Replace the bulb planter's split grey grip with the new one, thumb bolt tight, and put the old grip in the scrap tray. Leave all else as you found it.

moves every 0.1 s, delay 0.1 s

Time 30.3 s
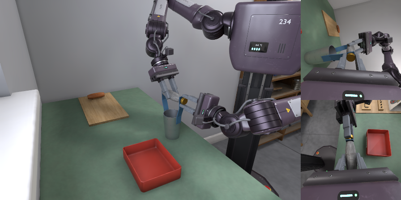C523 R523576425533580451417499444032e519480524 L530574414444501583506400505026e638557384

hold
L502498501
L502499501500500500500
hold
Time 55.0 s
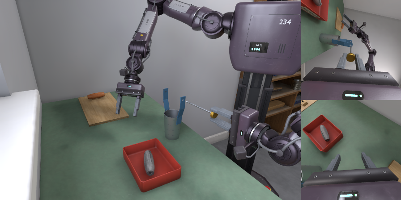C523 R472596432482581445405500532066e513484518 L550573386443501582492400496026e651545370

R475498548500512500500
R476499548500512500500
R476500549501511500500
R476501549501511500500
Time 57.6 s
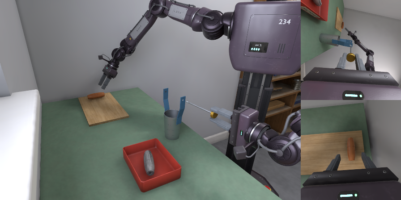C523 R425603528450582474454500589066e514494525 L550573386443501582492400496026e651545370

R488519493500501500500
R487521493
R489519494
R492514496
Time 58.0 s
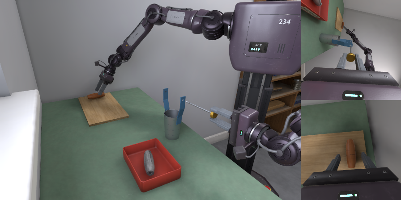C523 R419613525450583474455500589066e509504522 L549573386443501582492400496026e651545370

R494509497
R496506497
R498503499
hold
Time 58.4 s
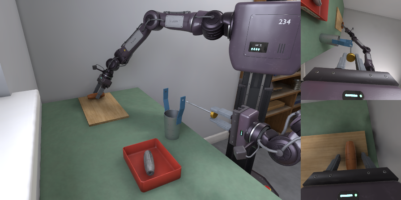C523 R416616523450582474455500589066e507509519 L550573386443501582492400496026e651545370

R502499500
R502499500500501500460
R502498501500501500460
R501498500500500500460
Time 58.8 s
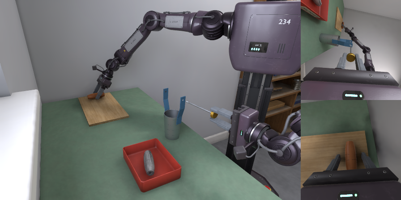C523 R416616523449582475456500590066e507509520 L550573386443501582492400496026e651545370

R501498500
hold
R502499500500500500460
R502499500500500500463
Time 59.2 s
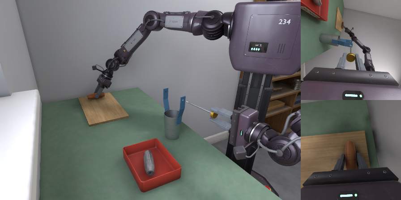C523 R416616523450583474455500589033e507509519 L550573386443501582492400496026e651545370

hold
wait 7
R502498500
hold
R501498499
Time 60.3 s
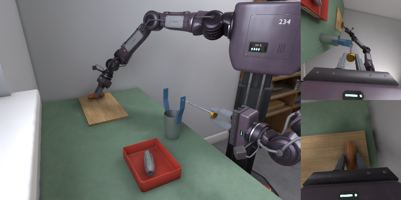C523 R416616523450583475455500589033e507509520 L549573386443501582492400496026e651545370

hold
R501497500
R501490501
R502481500
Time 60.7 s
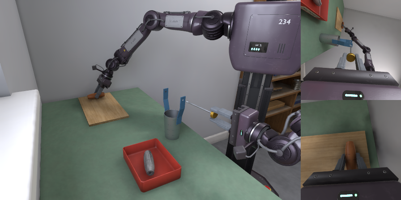C523 R416616523450583474455500589033e507508520 L549573386443501582492400496026e651545370

R507470496500498500500
R512463489500495500500e514468512
R521466477500489500500e516467510
R530473467500484500500
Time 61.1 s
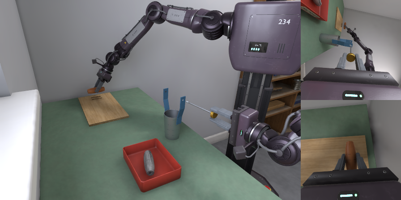C523 R420603520451582472450500587033e514494525 L550573386444501583492400496026e651545370

R534478463500482500500
R535479462499482500500
R536480462499482500500
R536480463500481500500
